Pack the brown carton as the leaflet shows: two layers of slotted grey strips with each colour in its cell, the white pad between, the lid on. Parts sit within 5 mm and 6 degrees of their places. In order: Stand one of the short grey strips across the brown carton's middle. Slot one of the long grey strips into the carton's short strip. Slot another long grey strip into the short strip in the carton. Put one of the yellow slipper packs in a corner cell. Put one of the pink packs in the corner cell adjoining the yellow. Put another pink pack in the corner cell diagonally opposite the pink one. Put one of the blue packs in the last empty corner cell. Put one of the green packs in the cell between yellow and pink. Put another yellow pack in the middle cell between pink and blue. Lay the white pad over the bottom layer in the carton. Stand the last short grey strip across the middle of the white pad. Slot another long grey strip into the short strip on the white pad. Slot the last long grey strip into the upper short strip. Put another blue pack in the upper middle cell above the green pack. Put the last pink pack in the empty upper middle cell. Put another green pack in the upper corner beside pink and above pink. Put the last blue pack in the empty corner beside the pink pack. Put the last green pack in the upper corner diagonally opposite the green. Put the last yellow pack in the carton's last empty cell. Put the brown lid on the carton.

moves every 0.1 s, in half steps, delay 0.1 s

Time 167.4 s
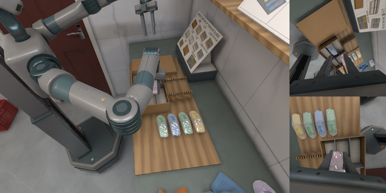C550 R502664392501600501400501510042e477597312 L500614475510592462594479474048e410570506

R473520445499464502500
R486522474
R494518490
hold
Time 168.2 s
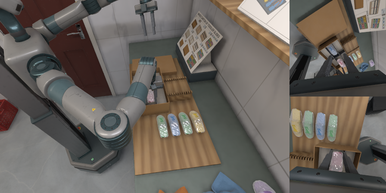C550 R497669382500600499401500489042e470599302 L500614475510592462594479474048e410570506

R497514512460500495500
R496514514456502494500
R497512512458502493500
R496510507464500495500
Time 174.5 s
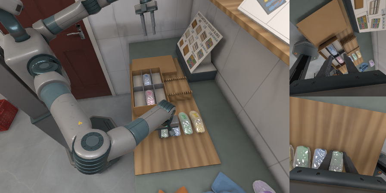C550 R515699341500600500401500488042e455602286 L500614475510592462594479474048e410571506

R498498499
hold
hold
hold
hold
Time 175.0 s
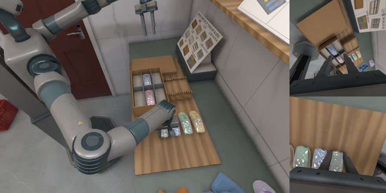C550 R515699341500600500401500488042e455602286 L500614475510592462594479474048e410571506

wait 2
R498486499
R498468499
R498438499
R496410501
R496382501
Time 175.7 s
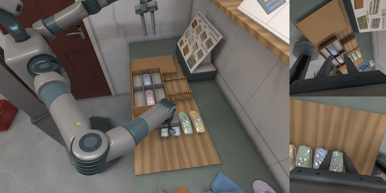C550 R515693340500600500401500488042e453600285 L500614475510592462594479474048e410571506

R497368503
R498362514
R497372534
R497404574
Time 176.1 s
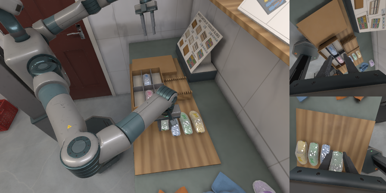C550 R515670342501600500401501488042e452598284 L500614475510592462594479474048e410571506

R498440609
R499474634e581492578 Le505502489
R499488641
R499496643
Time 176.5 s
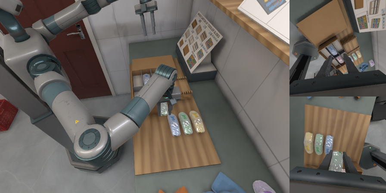C550 R515661359500600500401500488042e464598295 L500614475510592462594479474048e410571505

R498502638
R497524605
R497540572
R496544536
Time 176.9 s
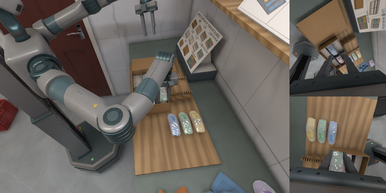C550 R515663381500600499401500488042e475597308 L500614475510592462594479474048e410571506

R496534514
R497518503
hold
hold
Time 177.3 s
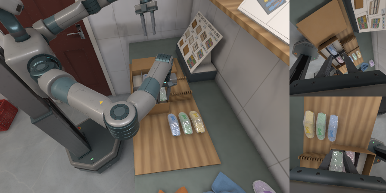C550 R515669384500600500401500488042e475599309 L500614475510592462594479474048e410571506

R498498501
hold
R496498501498502499500
R497500503492502498500
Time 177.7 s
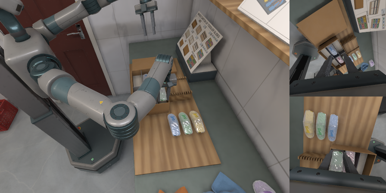C550 R515669385500600500401500488042e475599309 L500614475510592462594479474048e410571506

R497502505482502497500
R495506509472500497500
R495508511464500496500
R497508512460500493500e541494586
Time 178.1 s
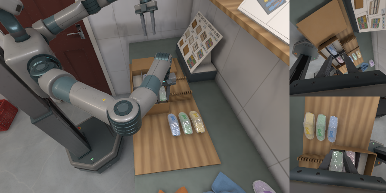C550 R515670385501599489401500489042e480598317 L500614475510592462594479474048e410571506

R497506512462500494500
R495504509466500495500
R494504507474500497500
hold
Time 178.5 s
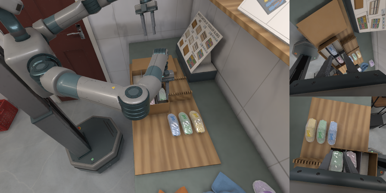C550 R515671387504595469401500489042e485598328 L500614475510592462594479474048e410570506

R498500501494500498500
hold
hold
hold
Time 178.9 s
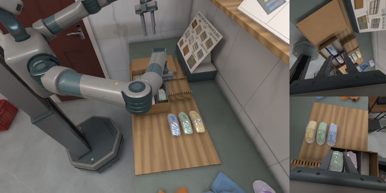C550 R515672388504593463401500489042e487598332 L500614475510592462594479474048e410570506

hold
hold
R496496499500500500510
R496496499500500500507
hold
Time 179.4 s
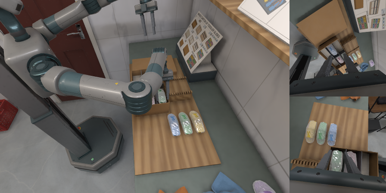C550 R515672388504593463401500489050e487598332 L500614475510592462594479474048e410570506

hold
R498492501506500500500
R498480499518500501500
R503468488526500503500
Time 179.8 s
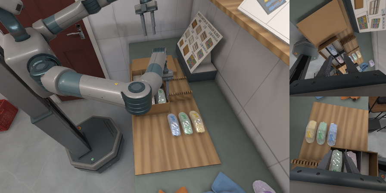C550 R515671388504594466401501489049e486598330 L500614475510592462594479474048e410570506

R509462467528500503500
R521470437524500502500
R534482406522500504500
R544492383520500503500
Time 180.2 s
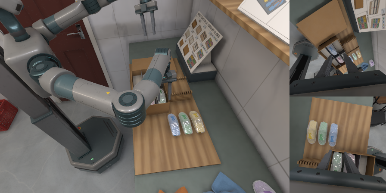C550 R519666378502598482401500489049e479597315 L500614475510592462594479474048e410570506

R547496372520500503500
R545504371518500501500
R544512375518500501500
R540532391515500500500
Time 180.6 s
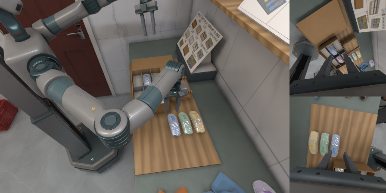C550 R527667356500600494401500489049e467598299 L500614475510592462594479474048e410570506

R532552411513500499500
R520570439
R512578464504500499500
R504568485
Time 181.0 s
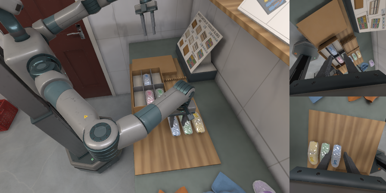C550 R532678343500600500401500489049e463600294 L500614475510592462594479474048e410570506

R500552494
R498530499
hold
hold
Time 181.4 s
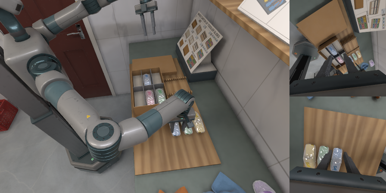C550 R532686342500600500401500489049e463601294 L500614475510592462594479474048e410570506

hold
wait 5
R498506501500500500504
R498518501
R496532499
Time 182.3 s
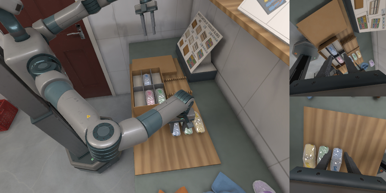C550 R532687342500600500401500489053e464602294 L500614475510592462594479474048e410570506

R496540499
R496546499
R498546501
R498536501
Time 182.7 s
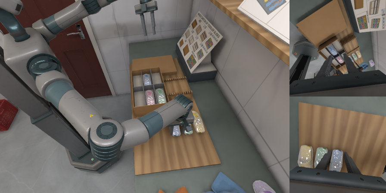C550 R532694342500600500401500489053e464603295 L500614475510592462594479474048e410570506

R498524501
R498512501
hold
hold
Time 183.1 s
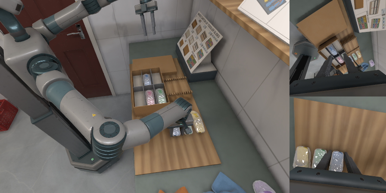C550 R532699342500600500401500489053e465604296 L500614475510592462594479474048e410570506

hold
R498496499500498500495
hold
R498496499500500500495
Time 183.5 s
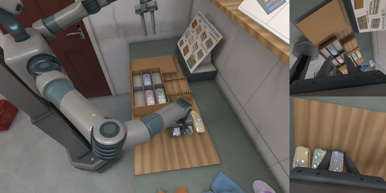C550 R532699342500600500401500488048e465604296 L500614475510592462594479474048e410570506

hold
R496496501500500500495
hold
R496496501500500500495
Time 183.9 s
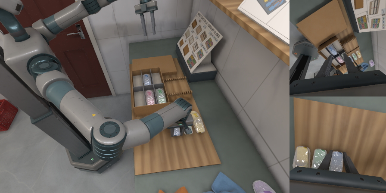C550 R532699342500600500401500488042e465604296 L500614475510592462594479474048e410570506

hold
R498498499500500500505
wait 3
R498482501
R498464501
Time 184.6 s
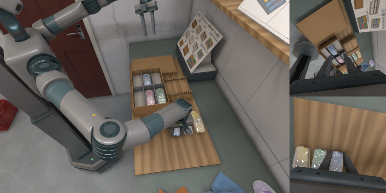C550 R532699342500600500401500488042e465604296 L500614475510592462594479474048e410570506

R498430501
R498402501
R496374501
R488362505
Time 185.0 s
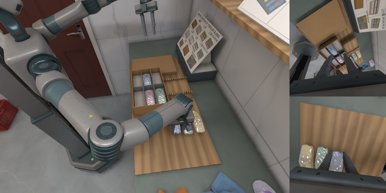C550 R532687342500600500401500488042e463601294 L500614475510592462594479474048e410570506

R468364520
R444378539
R415412560
R393448575
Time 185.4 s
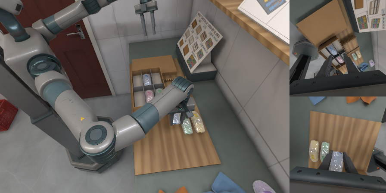C550 R526664347501600500401501488042e460598291 L500614475510592462594479474048e410570506

R380478584
R375492587
R373498588501502502500
R372500590e516496517 Le503504488
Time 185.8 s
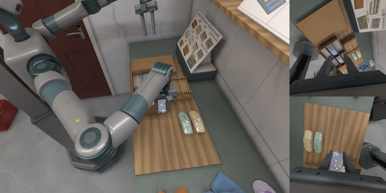C550 R507660361501600499401501488042e460598290 L500614475510592462594479474048e410570506

R375502588e526494526
R380504586e532494534
R396522571e532498534
R427542549e525506530
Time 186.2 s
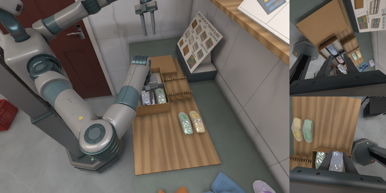C550 R487660376501600499401501489042e464597295 L500614475510592462594479474048e410570505

R457548528e514508516
R478538513
R491520504
hold
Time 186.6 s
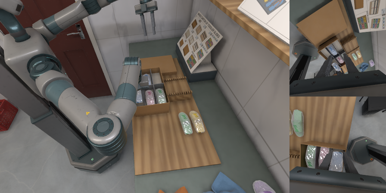C550 R480668380500600500401500489042e466598297 L500614475510592462594479474048e410570505

hold
hold
R498498501
hold
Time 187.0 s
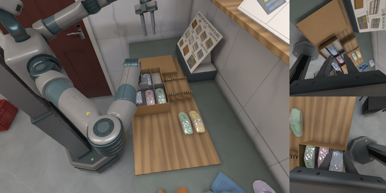C550 R479668381500600500401500489042e466598297 L500614475510592462594479474048e410570505

hold
R497500503490500497500
R497504505482500497500
R495508509470500496500
R497508510464500495500
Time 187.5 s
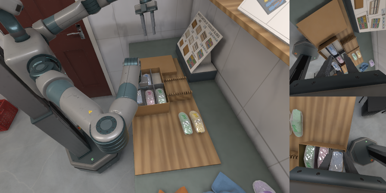C550 R479669381501600496401500489042e468598300 L500614475510592462594479474048e410570505

R497508510462500494500
R497508510462498494500
R496508507468500496500
R496504507474500497500
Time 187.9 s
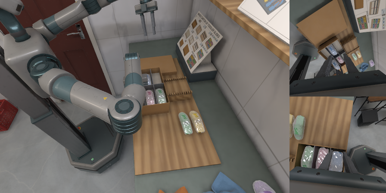C550 R479671383504596471401500489042e481599319 L500614475510592462594479474048e410570505

R497500503484500498500
Re513496522
R496498499
hold
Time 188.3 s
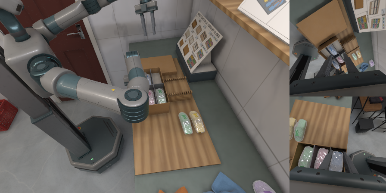C550 R479672383504593462401500489042e484599325 L500614475510592462594479474048e410570505

hold
hold
hold
hold
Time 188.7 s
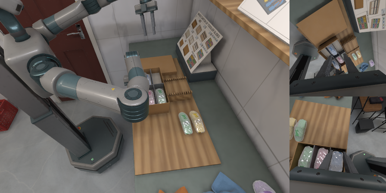C550 R479672383505593463401500489042e484599325 L500614475510592462594479474048e410570505

R496500501
hold
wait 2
R498498499500500500510
R498498499500500500507
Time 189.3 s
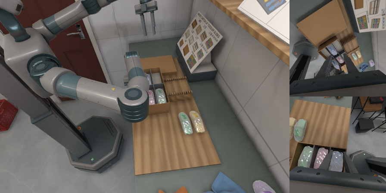C550 R479672383505593463401500489042e484599325 L500614475510592462594479474048e410570505

hold
hold
R496494501502500501500
R496484501514500502500
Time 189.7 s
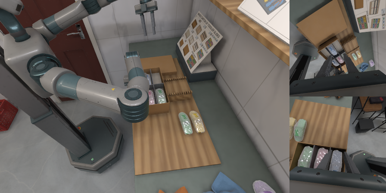C550 R479672383504593463401500489049e484599325 L500614475510592462594479474048e410570505

R501470498526500503500
R523464485528500503500
R549466472524500502500
R583478454518500503500
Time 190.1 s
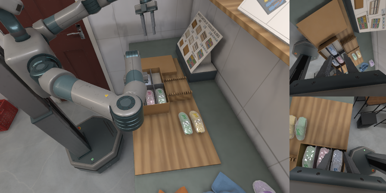C550 R481668382503597475401500488049e479598316 L500614475510592462594479474048e410570506

R609488442514500502500
R625496434512500501500
R630498432513500499500
R631498430511498499500
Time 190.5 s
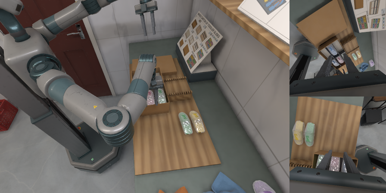C550 R503666370501599485401499489049e470598302 L500614475510592462594479474048e410570506

R629498427511498499500
R629498427511498499500
R629500429511500499500e506494508 Le506502487
R628504431511500499500
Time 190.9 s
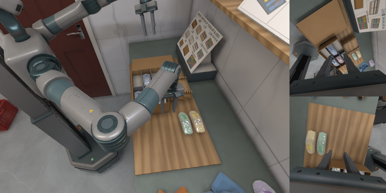C550 R526666358500600493401499488049e468598300 L500614475510592462594479474048e410570506

R625514434511500499500
R606538444509500498500
R582560456507498498500
R551576472
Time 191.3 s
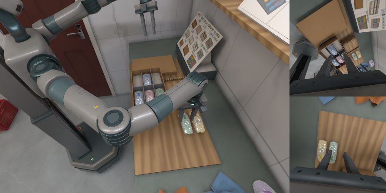C550 R546672347499600499401498488049e472599305 L500614475510592462594479474048e409570506

R527580484501500496500
R510568494
R502548499
R498524501
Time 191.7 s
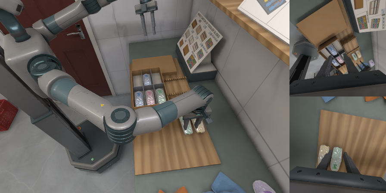C550 R550685345500600500401500488049e474602307 L500614475510592462594479474048e409570506

hold
hold
hold
R498506499500500500504
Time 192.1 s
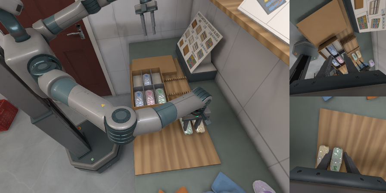C550 R550686345500600500401500488049e474603307 L500614475510592462594479474048e409570506

R497518497
R497532497
R495542497500502500500
R496546499
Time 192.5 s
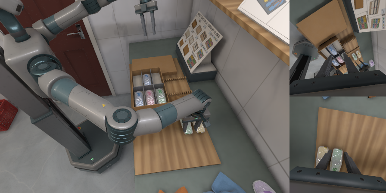C550 R550691344500600500401500488053e474604308 L500614475510592462594479474048e409570506

R496546499
R498536501
R498524501
R498510501
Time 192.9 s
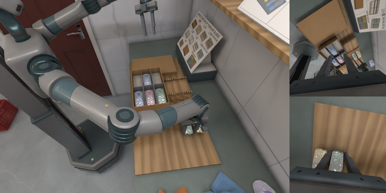C550 R550698344500600500401500488053e475607309 L500614475510592462594479474048e409570506

hold
hold
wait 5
R496496501500500500495
hold
